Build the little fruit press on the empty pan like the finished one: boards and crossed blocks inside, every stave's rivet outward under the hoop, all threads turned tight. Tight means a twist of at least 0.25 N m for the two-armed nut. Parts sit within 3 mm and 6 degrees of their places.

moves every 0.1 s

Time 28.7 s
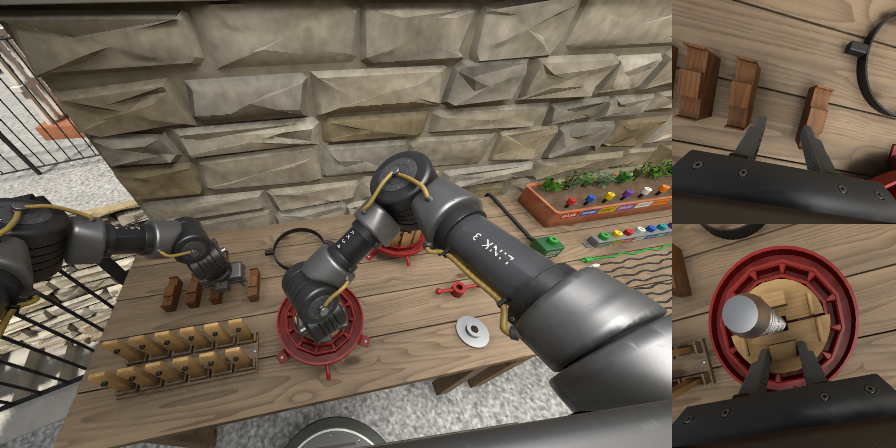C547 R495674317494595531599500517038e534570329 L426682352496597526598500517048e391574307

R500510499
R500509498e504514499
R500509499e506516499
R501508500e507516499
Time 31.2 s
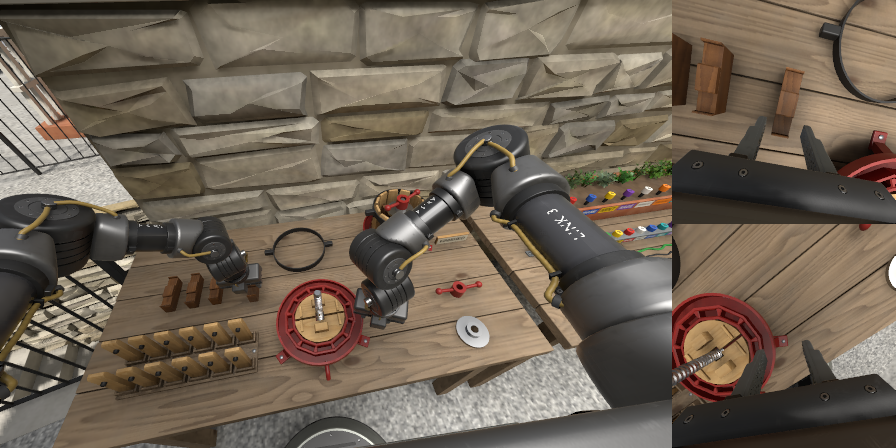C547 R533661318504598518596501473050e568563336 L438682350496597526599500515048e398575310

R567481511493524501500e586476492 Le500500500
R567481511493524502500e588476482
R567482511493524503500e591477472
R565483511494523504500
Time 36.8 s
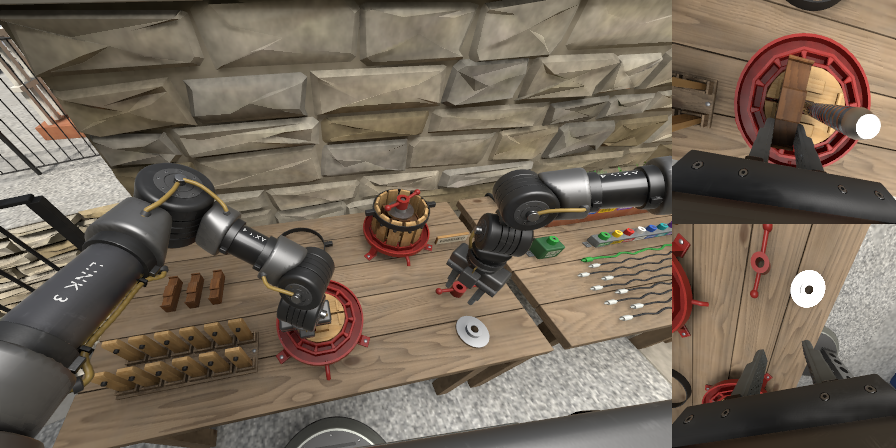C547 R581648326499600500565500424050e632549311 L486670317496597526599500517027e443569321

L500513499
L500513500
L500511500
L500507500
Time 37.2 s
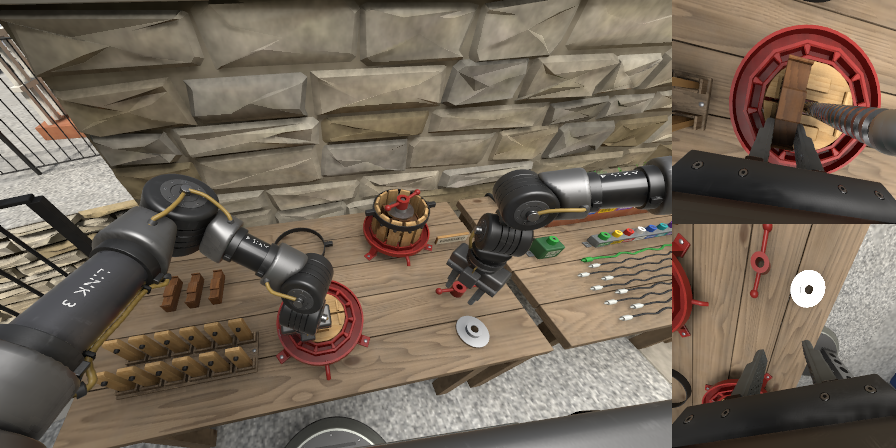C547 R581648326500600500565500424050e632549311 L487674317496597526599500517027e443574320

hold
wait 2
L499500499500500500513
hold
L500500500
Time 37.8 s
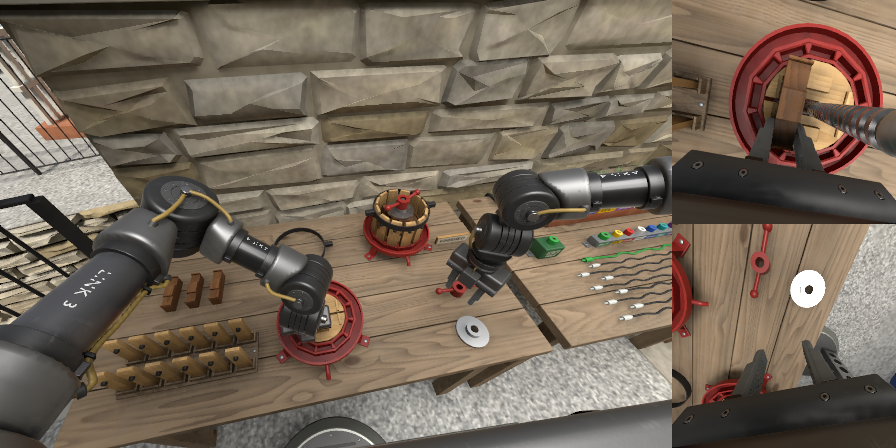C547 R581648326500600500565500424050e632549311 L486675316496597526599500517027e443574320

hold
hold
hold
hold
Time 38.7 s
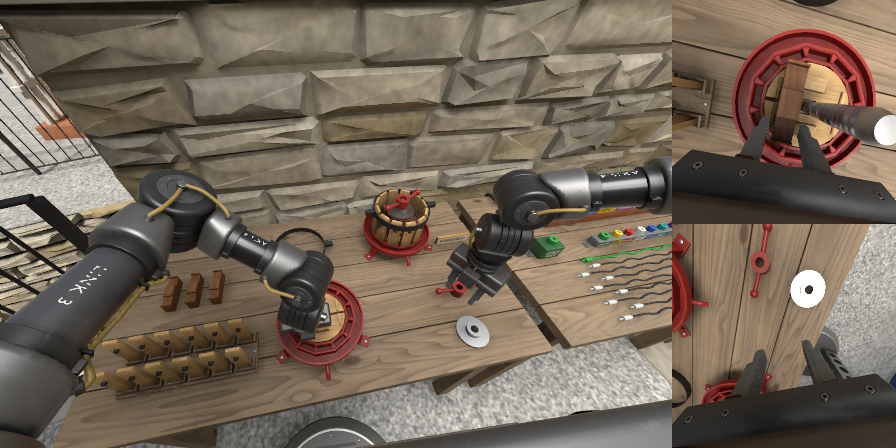C547 R581648326500600500565500424050e632549311 L486672316496597526599500517040e443571321

L473473500500500500508
L454490513
L440507524e433497493
L435516529e427501488
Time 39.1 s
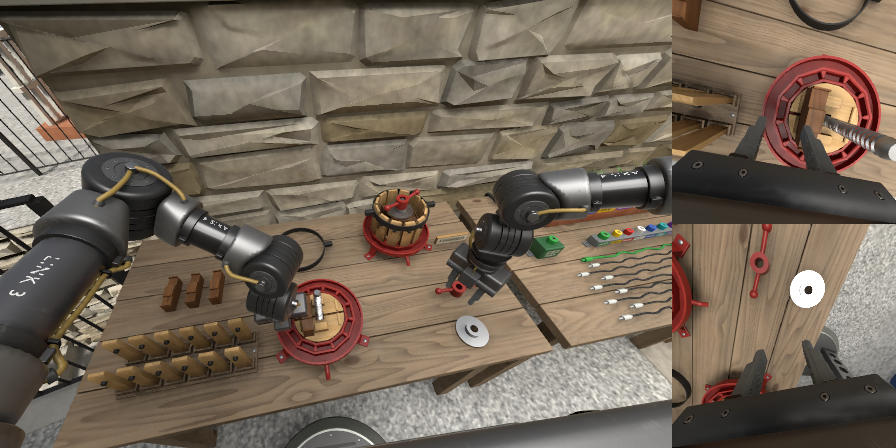C547 R581648326499600500565500424050e632549311 L470665320496597526599500517048e425565321

L435517529
L437517528
L438516527
L438517527500500500500
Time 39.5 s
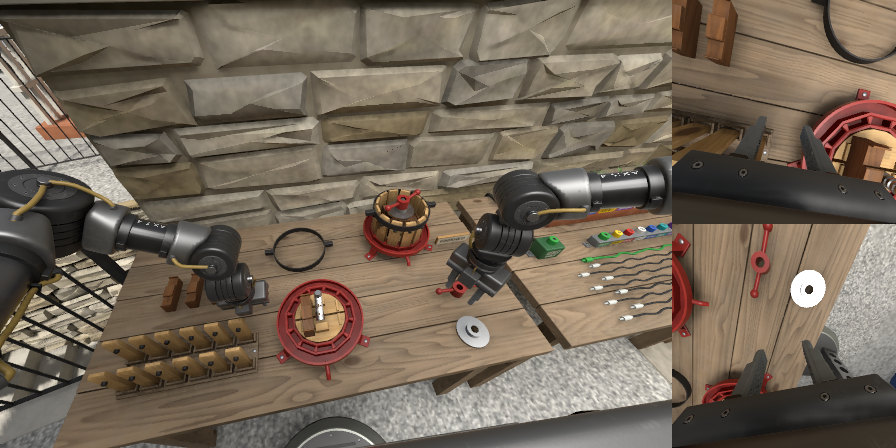C547 R581648326499600500565500424050e632549311 L445672332496597525599500517048e399567312

L437517528e452511471
L437517528e459511472
L441516525
L448513523
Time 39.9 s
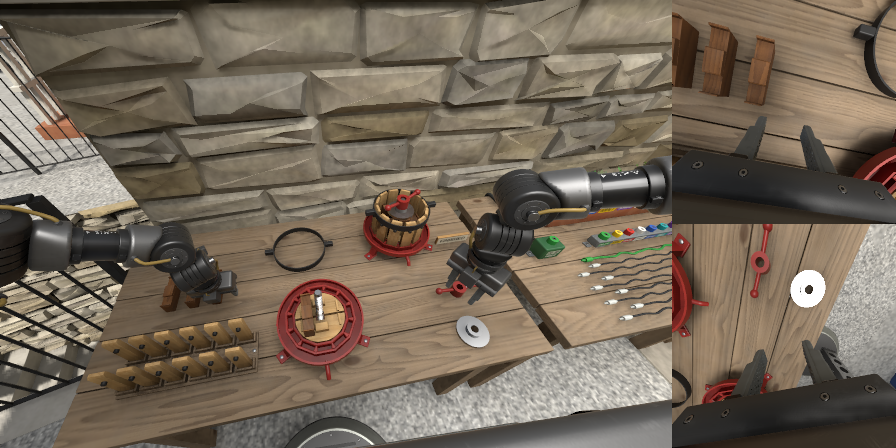C547 R581648326500600500565500424050e633549311 L421678343496597525598500517048e383570302

L461510517
L475506512
L487503507
L494501503
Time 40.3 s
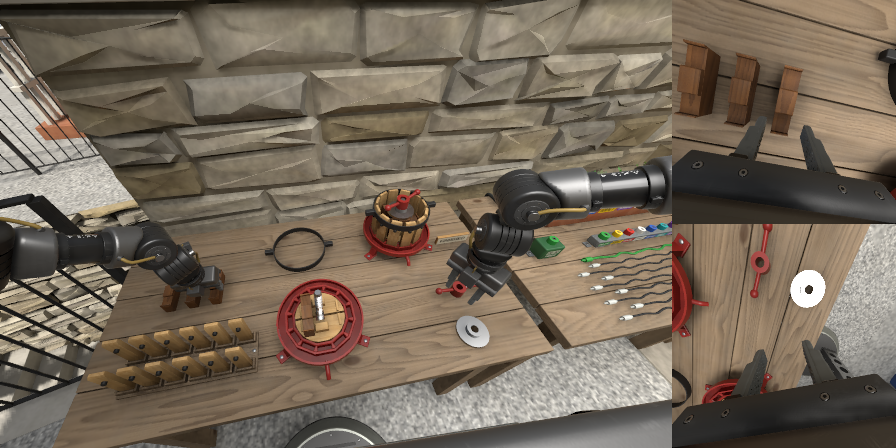C547 R581648326500600500565500424050e633549311 L409681349496597525599500517048e379572299

hold
hold
hold
L500506500
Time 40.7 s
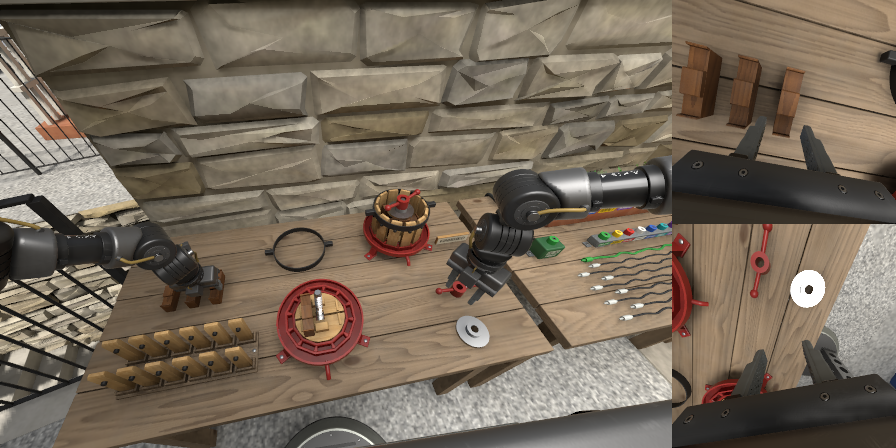C547 R581648326500600500565500424050e632549311 L408682349496597526599500517048e379572299

L500513500
L500520500
L501523500
L501520500
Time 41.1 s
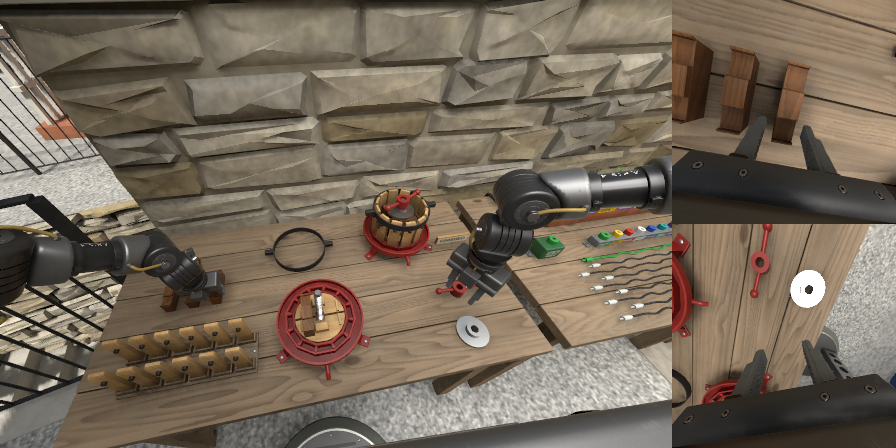C547 R581648326500600500565500424050e633549311 L408690349496597525599500517048e381577299

L501514500
L500507500
L500502500
hold
L500500500500500500467
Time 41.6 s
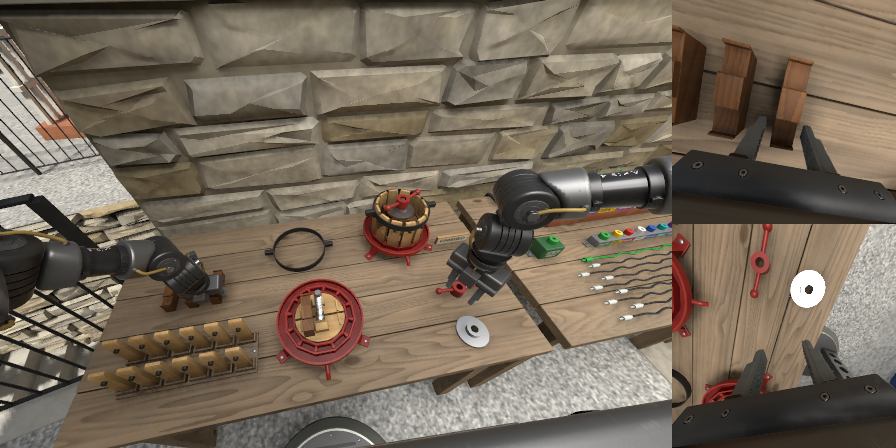C547 R581648326500600500565500424050e632549311 L408692349496597525599500517048e382580299

L500500500
hold
hold
hold
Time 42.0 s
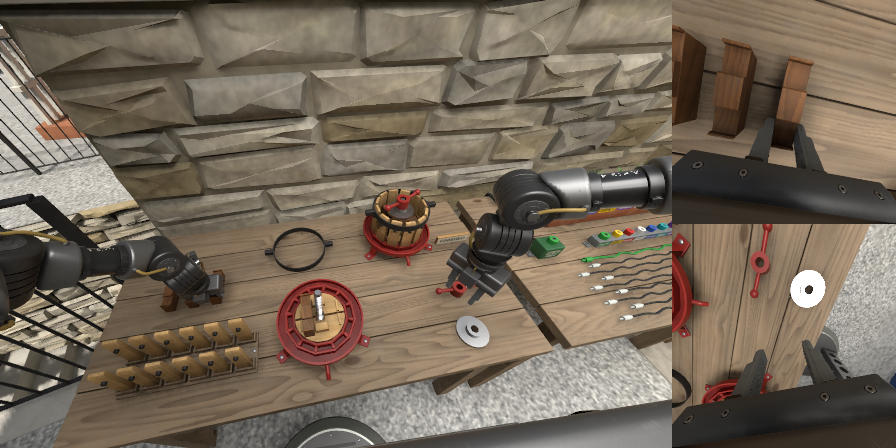C547 R581648326500600500565500424050e632549311 L408692349495597525599500517028e382580299

hold
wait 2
L500492500
L503482499
L513469496
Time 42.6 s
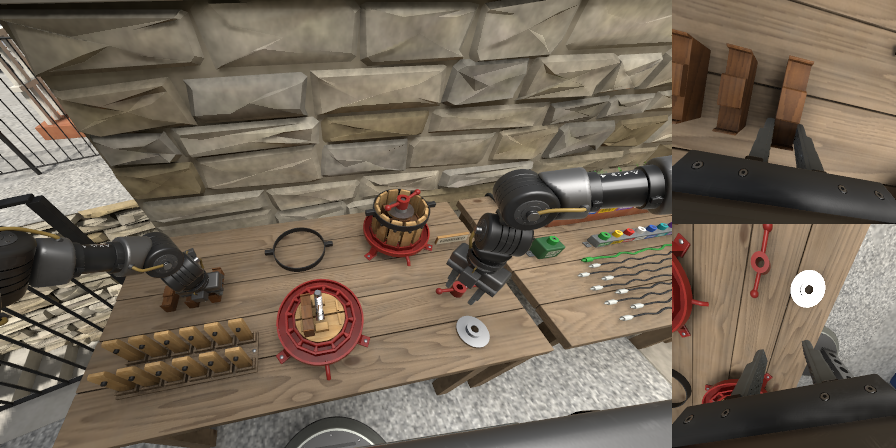C547 R581648326500600500565500424050e633549311 L409688348495597525599500517027e381578299

L526462491
L542460488
L551463485
L556465483
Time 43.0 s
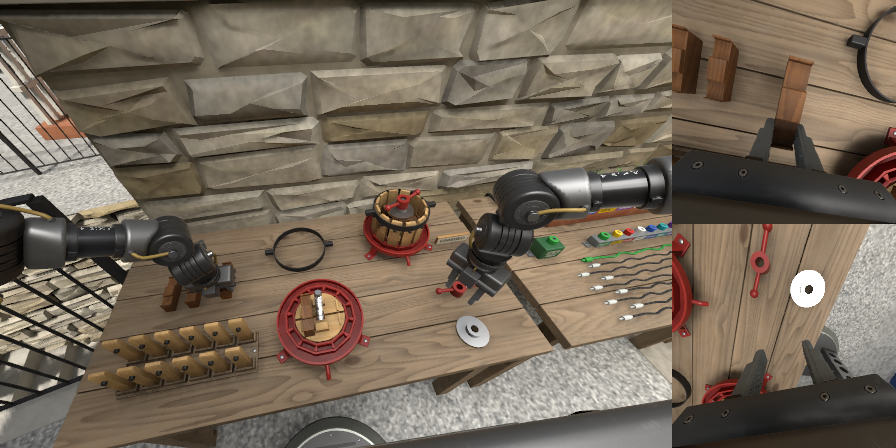C547 R581648326500600500565500424050e633549311 L423674344496597526599500517027e383570302

L556466483
L557465483
L556465483e543477526
L556466482
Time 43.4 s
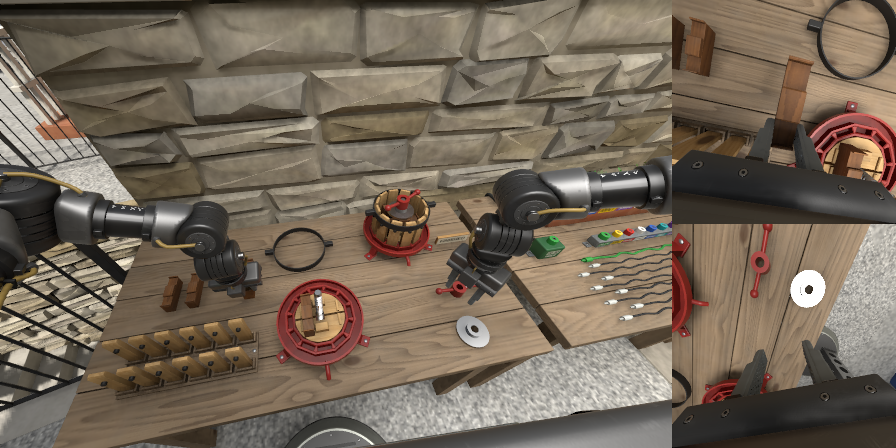C547 R581648326500600500565500424050e633549311 L448659336496597526599500517027e396563311

L557466483
L556466483e558466520
L556465483e563457516
Re498497501 L554464483e567451509
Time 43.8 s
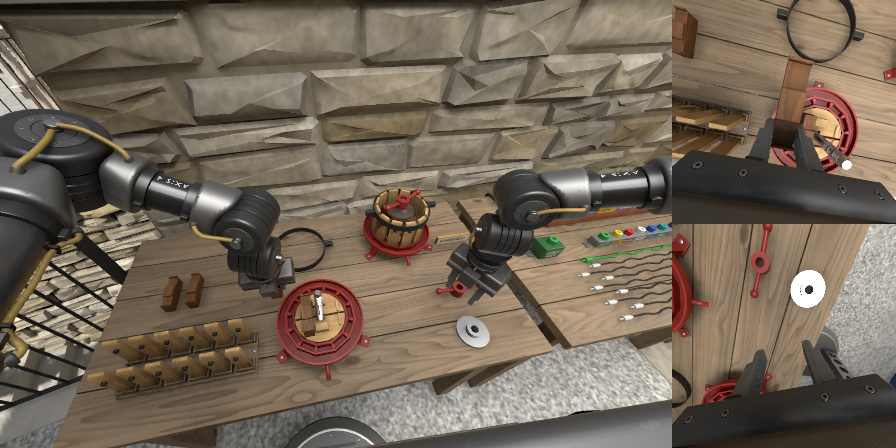C547 R581648326500600500565500424050e632549311 L470645329496597526599500517027e419549319

L554466482e564458503
L557473482e562472500
L560483481e565482496
L560497482e565494494
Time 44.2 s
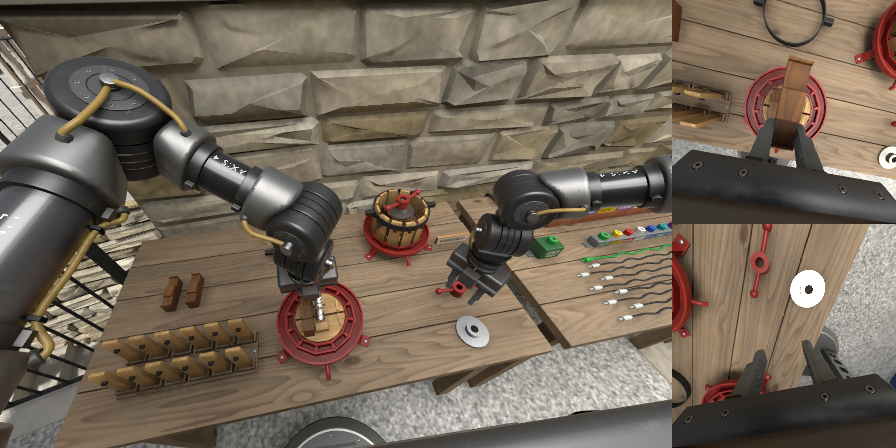C547 R581648326500600500565500424050e632549311 L490636323495597525599500517027e444537320

L557509483
L538525488
L518537494
L503542499
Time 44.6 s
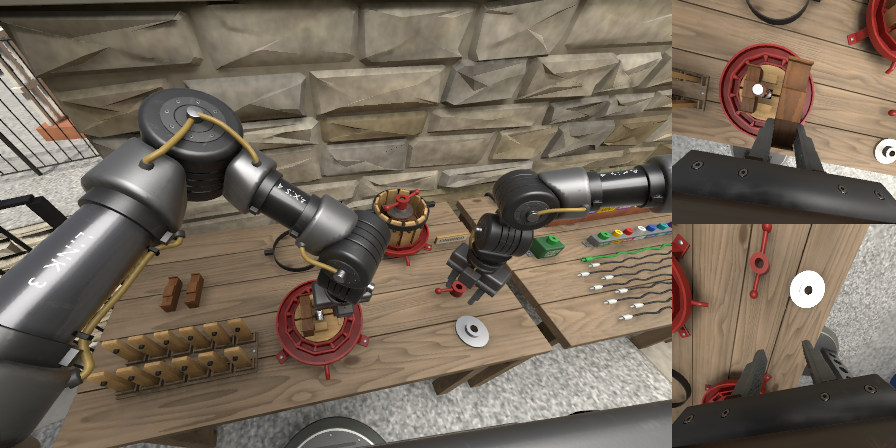C547 R581648326499600500565500424050e631548311 L506647318495597525599500517027e462544318

L499541500
L498539501
L500537500e499539500
L501529500e497534500
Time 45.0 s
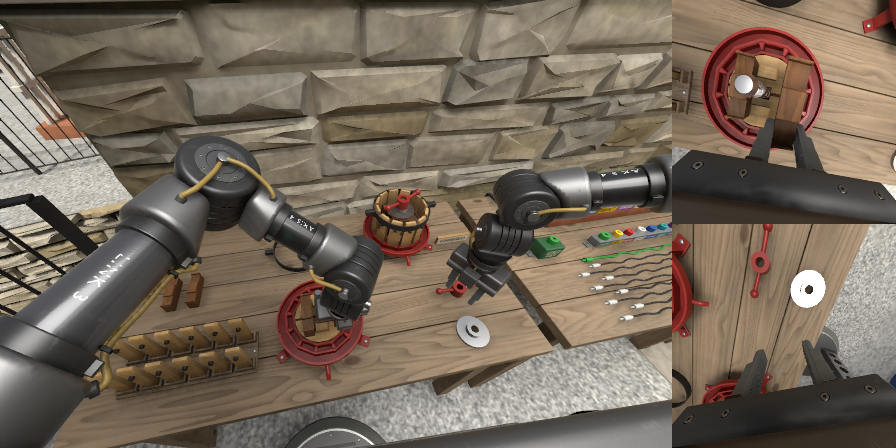C547 R581647326500600500565500424050e632548311 L506662318495597525599500517027e464558319

L500519500
L499509500
hold
hold
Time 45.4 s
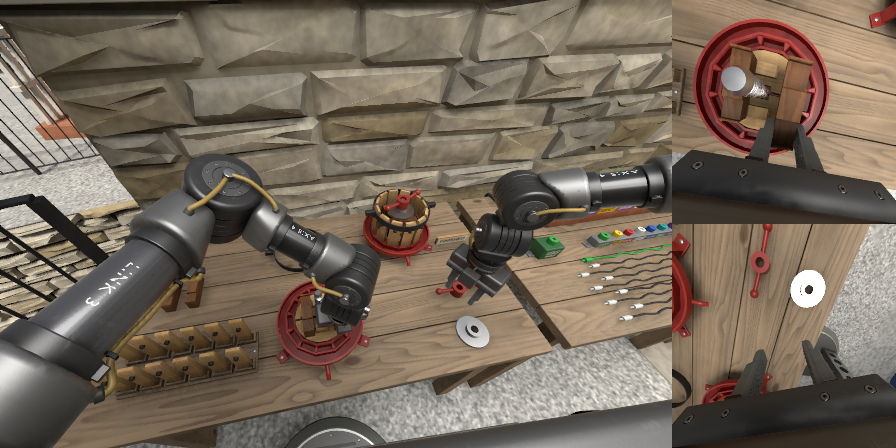C547 R581648326500600500565500424050e632549311 L506666318496597525599500517027e463564318

hold
hold
hold
L494502504
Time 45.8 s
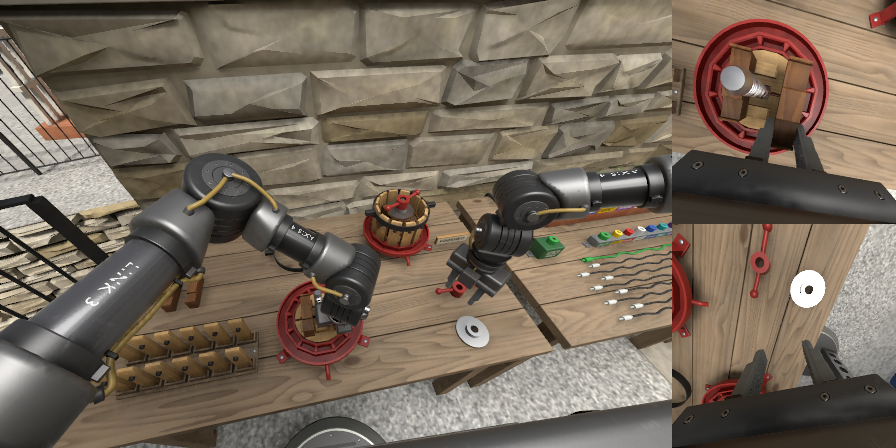C547 R581648326499600500565500424050e632549311 L506666318496597525599500517027e463564318

L490505507
L491509506
L496510503e493514500
L500512500e494520499
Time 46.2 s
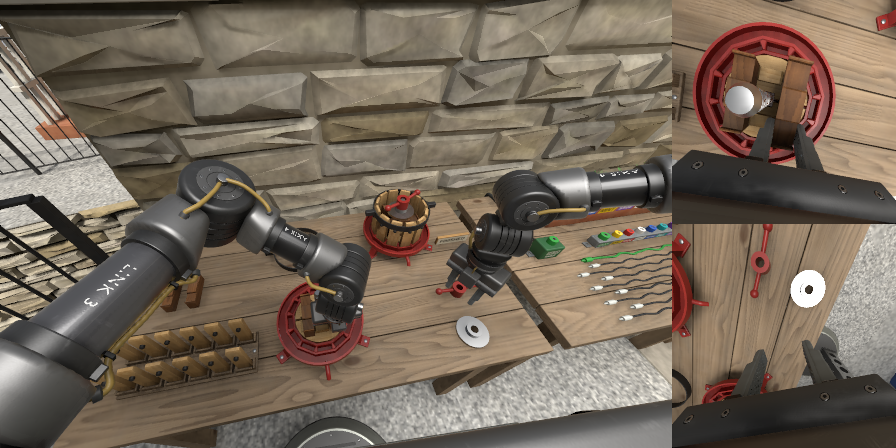C547 R581648326500600500565500424050e632549311 L504670320496597525599500517027e460567319

L500513499e494519499
L500513500
L500511500
L500507500
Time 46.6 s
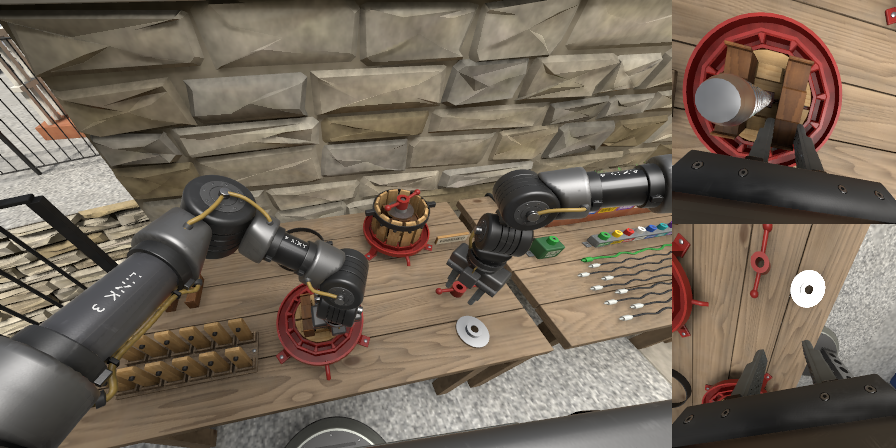C547 R581648326500600500565500424050e632548311 L503674320495597525599500517027e459573318

hold
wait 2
L500500500500500500513
hold
hold
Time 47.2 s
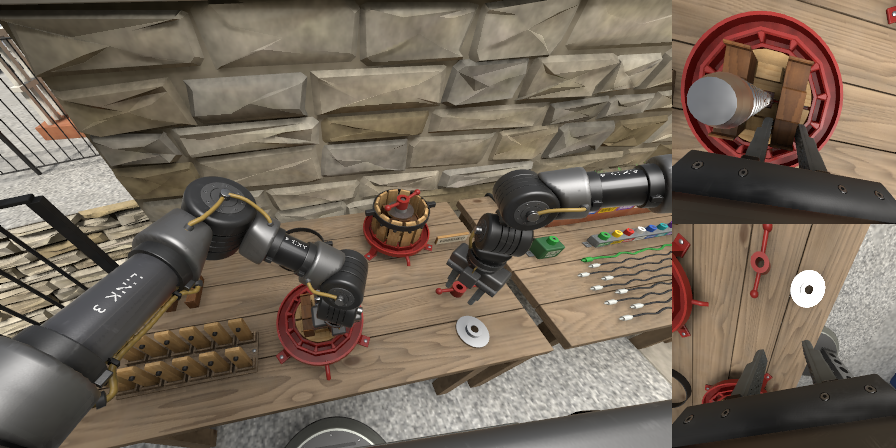C547 R581648326500600500565500424050e632548311 L503675320496597525599500517033e459574318

hold
L500495499
L500487500
L502475498
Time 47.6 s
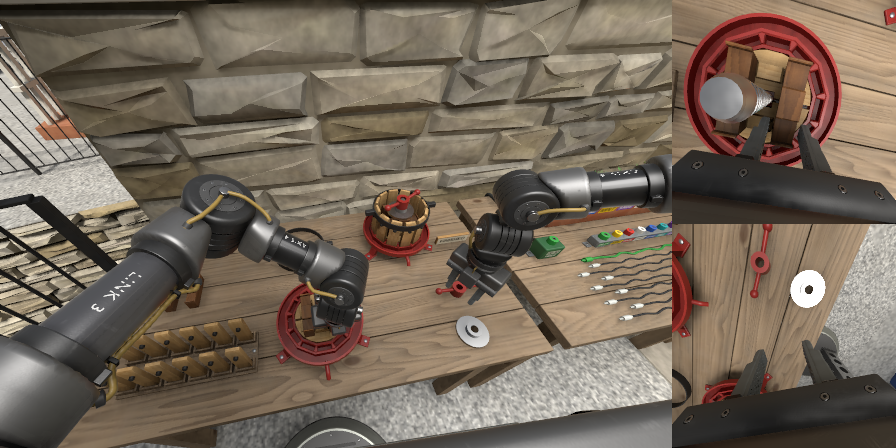C547 R581648326500600500565500424050e632548311 L503674320496597525599500517040e458572319

L503463496
L495455493500500500508e497462504
L476451494e485447505
L458454496e467445505
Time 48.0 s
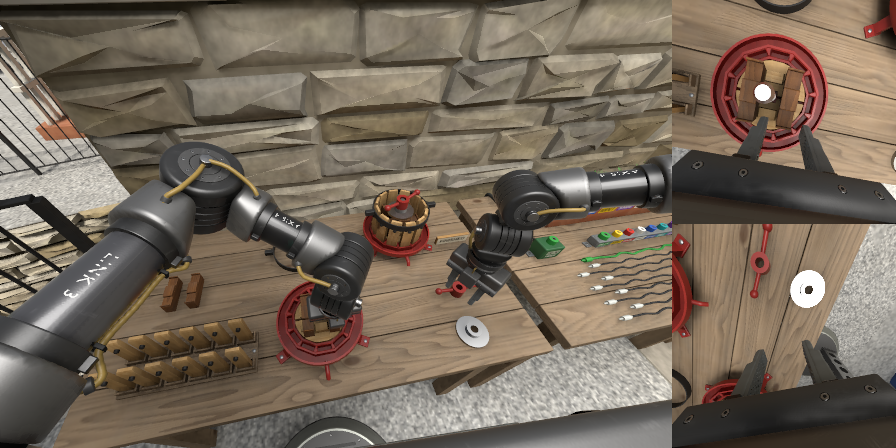C547 R581648326499600500565500424050e632549311 L501656318496597526599500517048e456558320

L446458498e457444502
L440472500e450458499
L436490502e442481498
L436509503e431510498
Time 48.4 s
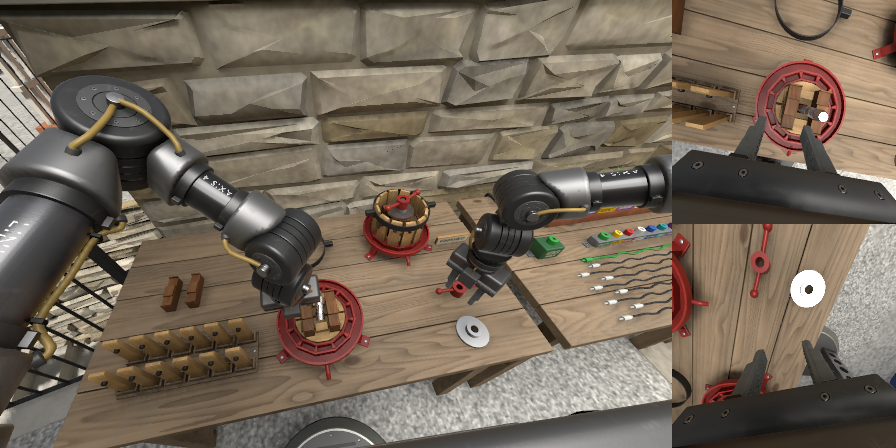C547 R581648326500600500565500424050e632548311 L478644318496597526599500517048e437541321

L439524505
L439531508
L438531510
L439527512
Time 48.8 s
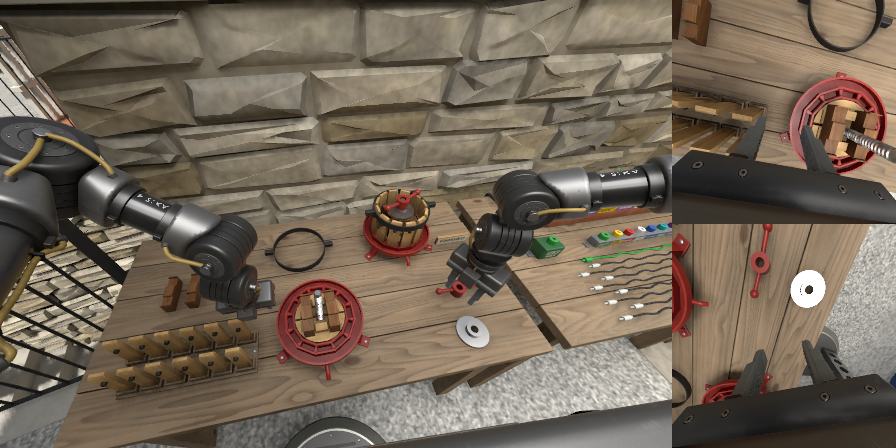C547 R581648326499600500565500424050e632549311 L457654320496597525599500517048e409552317

L439526513e429526468
L440525516e435525463
L440524518
L440524521
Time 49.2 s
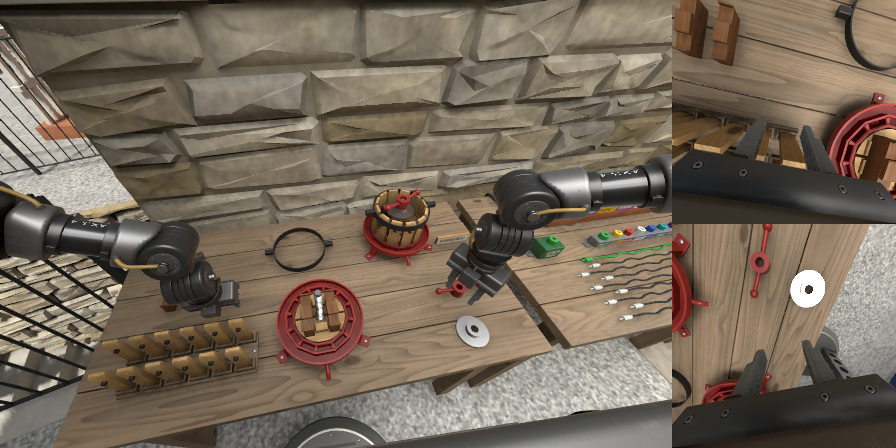C547 R581648326499600500565500424050e632549311 L433664326496597525598500517048e383561303

L441524523
L443524525
L444524527
L448522526
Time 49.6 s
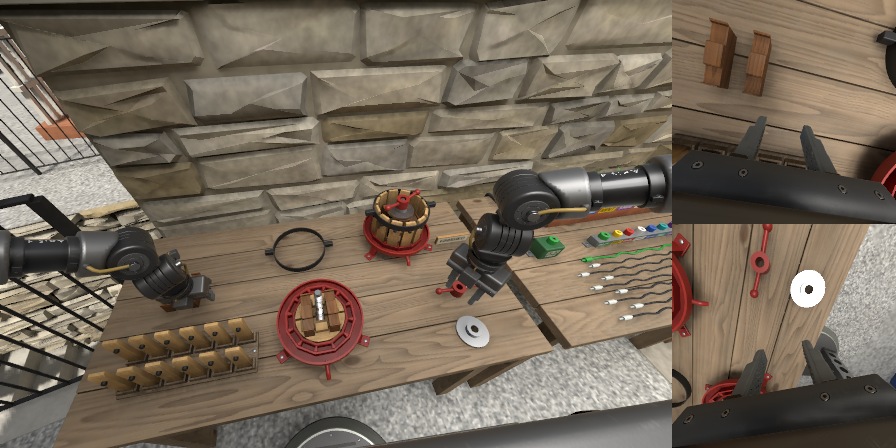C547 R581648326499600500565500424050e632548311 L406675337496597525598500517048e371567292

L456518524
L468513518
L479509513
L488505507e499508497
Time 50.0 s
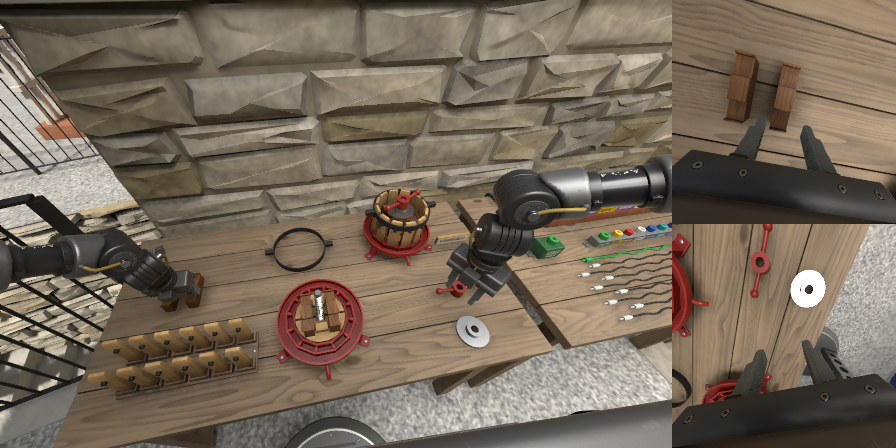C547 R581648326500600500565500424050e632548311 L392681345496597525599500517048e370570290

hold
hold
hold
hold
hold
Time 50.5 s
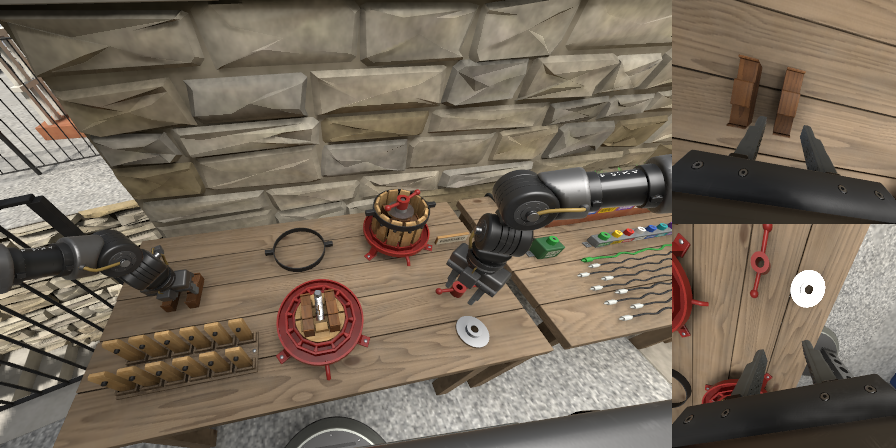C547 R581648326500600500565500424050e632549311 L391682346496597525599500517048e369572289

L501506500
L501513500
L501520500
L500523500
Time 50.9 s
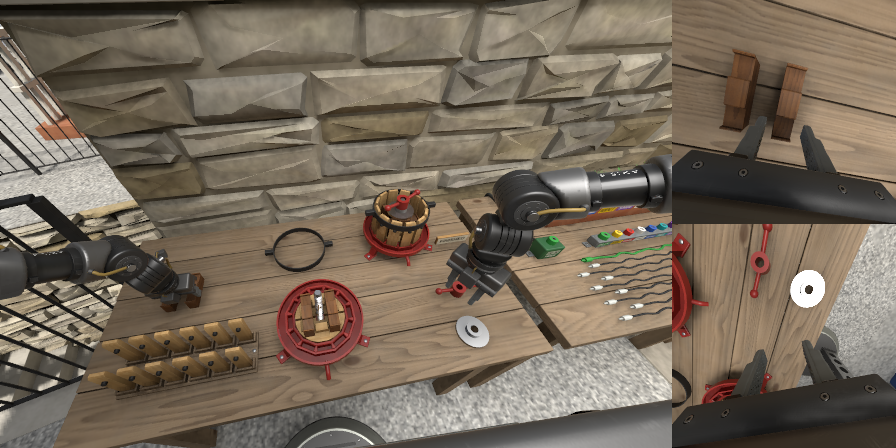C547 R581648326500600500565500424050e632549311 L391687346496597525598500517048e371575290

L500520500
L501514499
L501507500
hold
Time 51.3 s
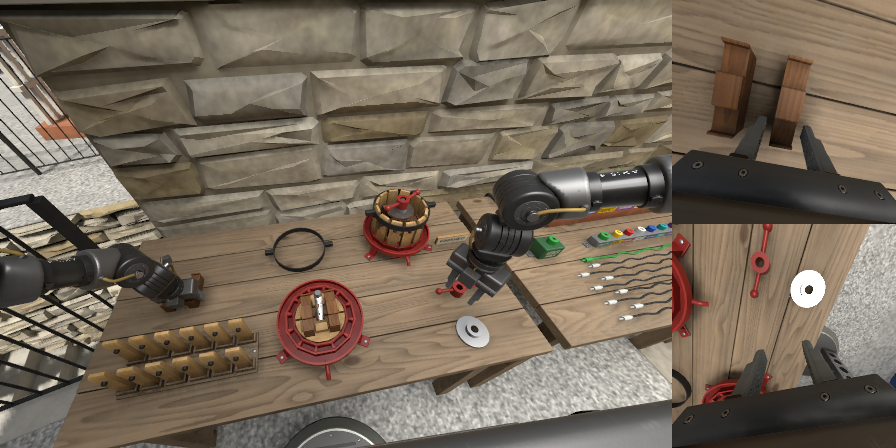C547 R581648326500600500565500424050e632549311 L391692346496597525599500517048e373579291

hold
L499499500500500500467
hold
hold
hold
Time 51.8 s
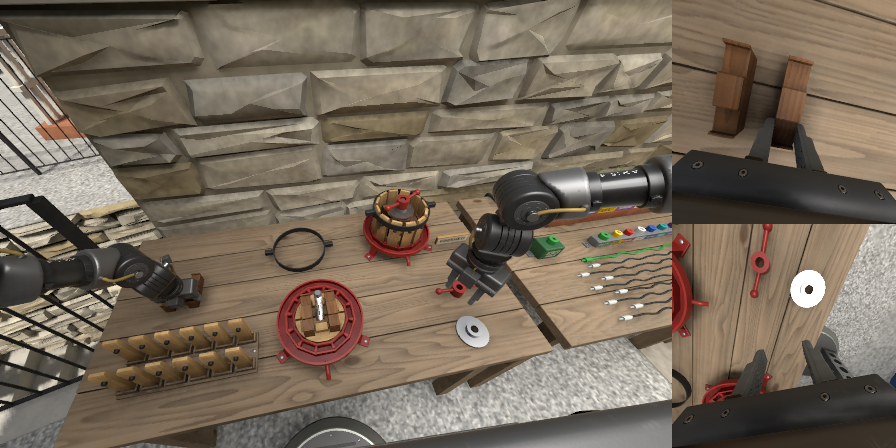C547 R581648326500600500565500424050e632549311 L391692346496597525599500517028e372579291

hold
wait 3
L501493500
L503484499500502500500
L514474499500507500500
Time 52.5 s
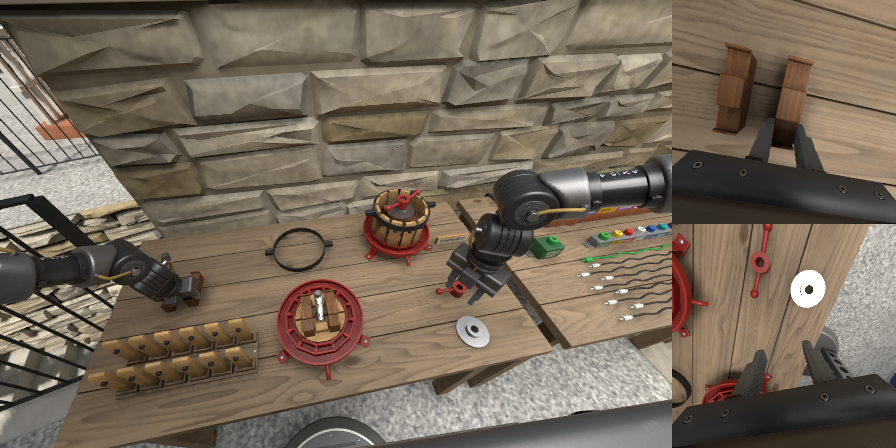C547 R581648326500600500565500424050e632549311 L392688345496597525599500515027e372578290

L528468497500514500500
L545469496500522500500
L557475495500527500500e510480515
L563479495500530500500
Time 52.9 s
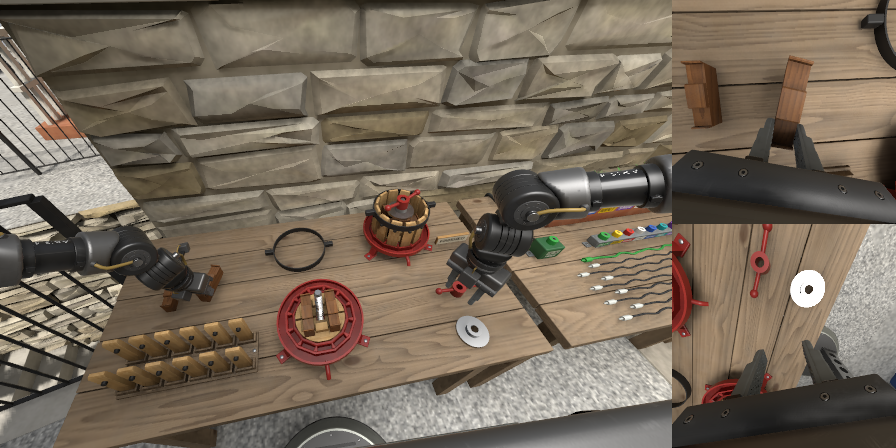C547 R581648326500600500565500424050e632548311 L411677344504597526599500485027e372569293

L564479494500531500500
L564479493500531500500
L564479493500532500500
L563479493499531500500
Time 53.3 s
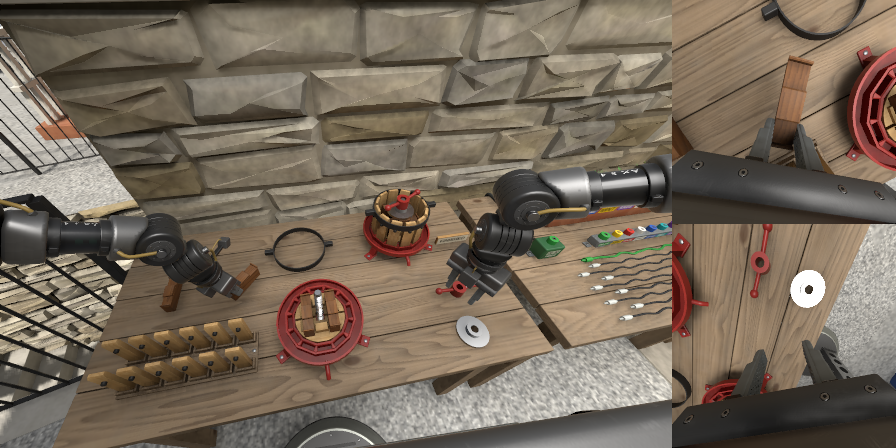C547 R581648326500600500565500424050e632548311 L436669341514597522583501444027e381564302

L563478493499531500500e533483525
L562478493500530499500e537482524
L563479493500531499500e539483523
L561484492500530500500
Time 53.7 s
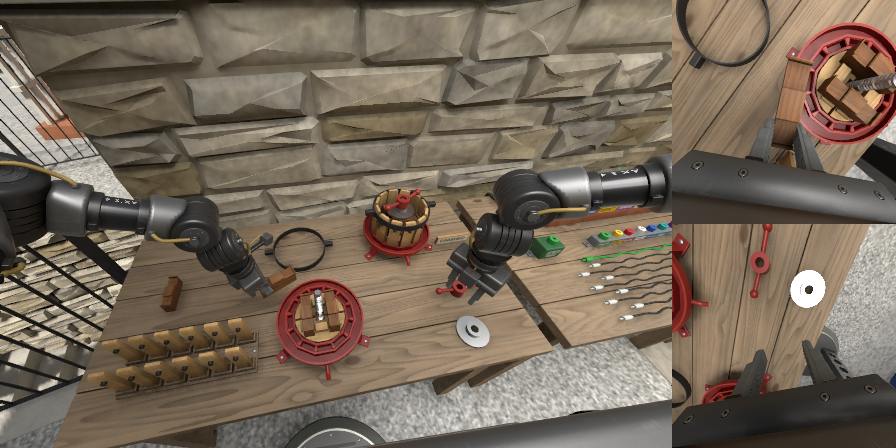C547 R581648326500600500565500424050e632549311 L460660338522597514552500415027e395558311

L558488493500529500500
L550495494500525500500
L539498495500520500500
L527500497500513499500
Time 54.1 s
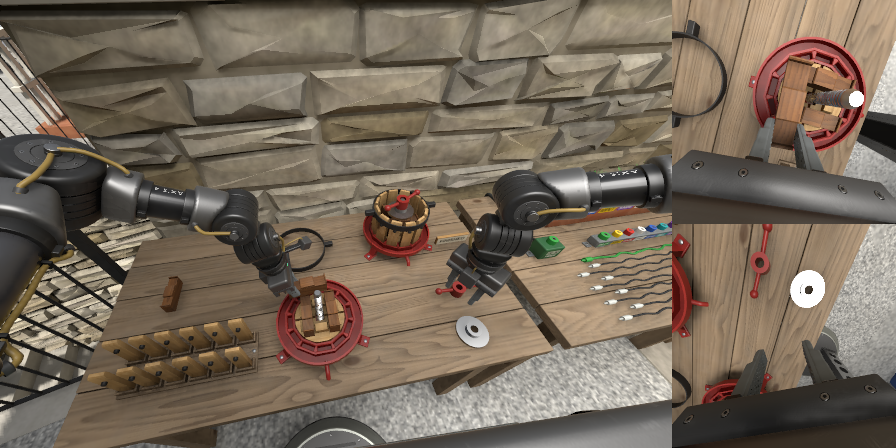C547 R581648326500600500565500424050e632549311 L478659336524597507525500403027e411556318

L517500498500508499500
L508500499500504499500
hold
hold
hold
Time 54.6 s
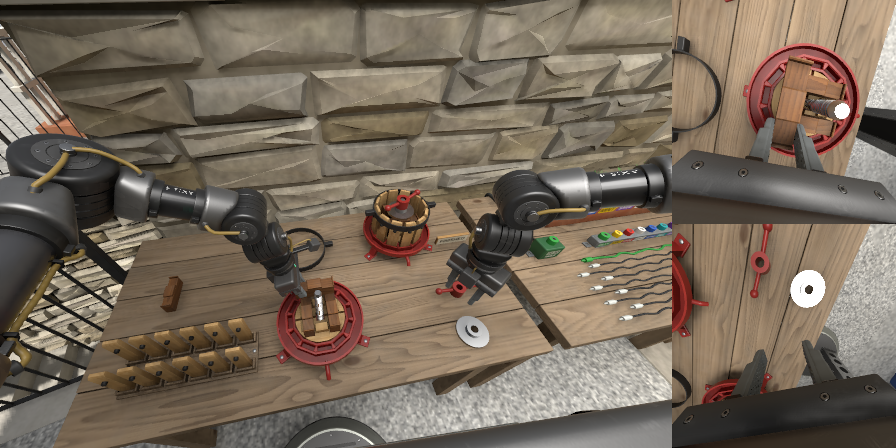C547 R581648326500600500565500424050e632549311 L483659335526597505517500401027e415557319

L503503496
L506506493
L506508493500499499500
L502509497
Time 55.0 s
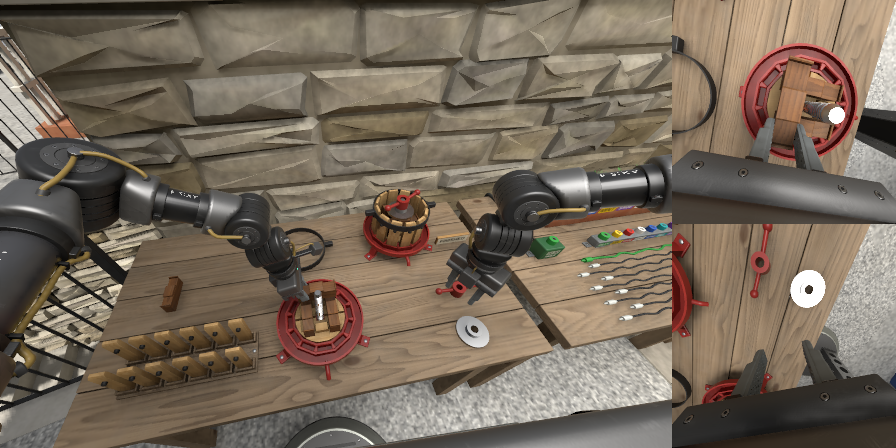C547 R581648326500600500565500424050e632549311 L484661333526596505518500402027e416559319

L500509500
L499509500
L500508500
L500507500
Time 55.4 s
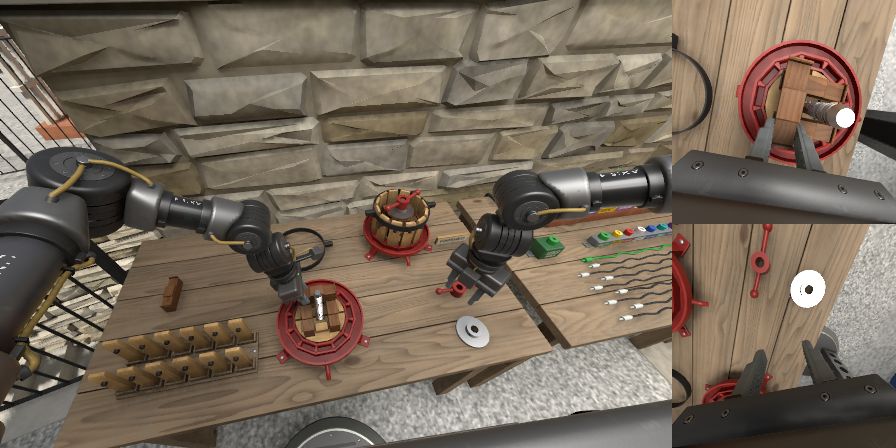C547 R581648326500600500565500424050e632549311 L484665333526596505518500402027e416562319

hold
hold
hold
L500500500500500500513
hold
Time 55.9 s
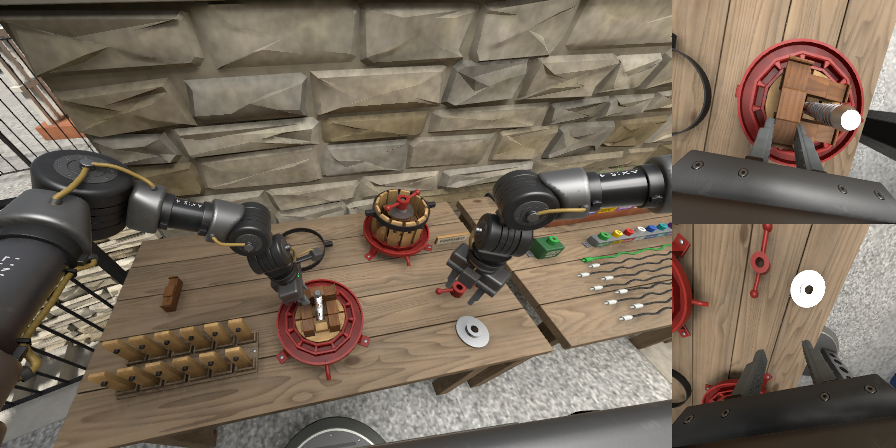C547 R581648326500600500565500424050e632549311 L484665333526596505518500402027e416563319

hold
hold
hold
hold
L500496500
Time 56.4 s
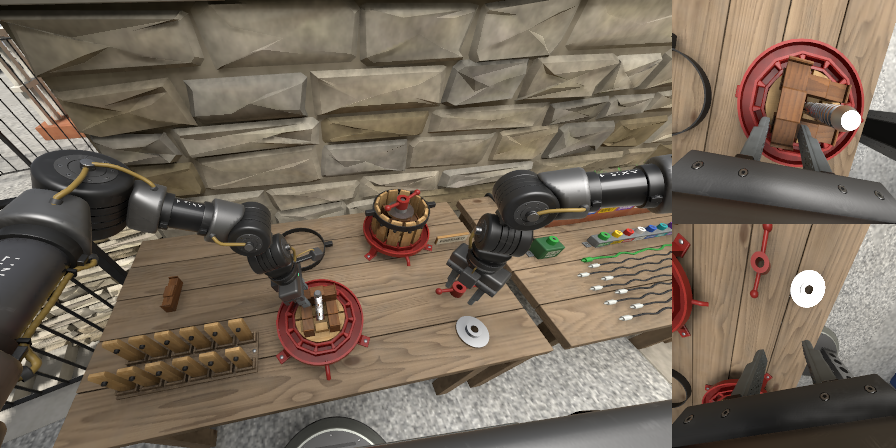C547 R581648326500600500565500424050e632549311 L484665333526596505518500402040e416563319

L500487500
L496476502
Re500500500 L489467505500498500500e489471497
L473474506499492500508
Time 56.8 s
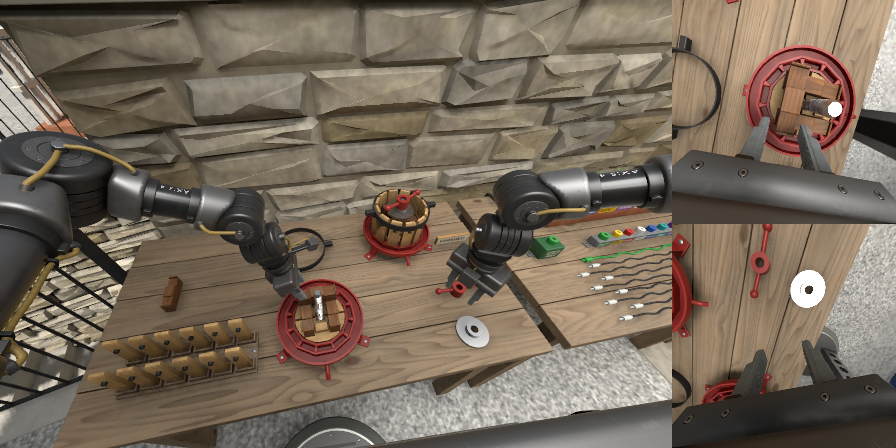C547 R581648326499600500565500424050e632549311 L481655334526596506520500402040e413556318

L453494507500483500500
L437512506500475500500
L431519505500472500500
L430519505500471500500
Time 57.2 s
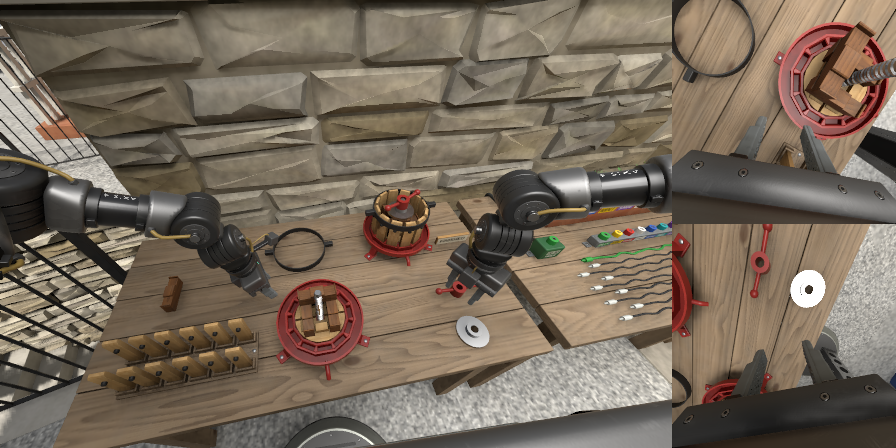C547 R581648326500600500565500424050e632548311 L457659337523596513551500414048e396556311

L431518505500471501500e455509473
L432519505500471501500e459509472
L432518505500471500500
L431519504500472500500e462518466
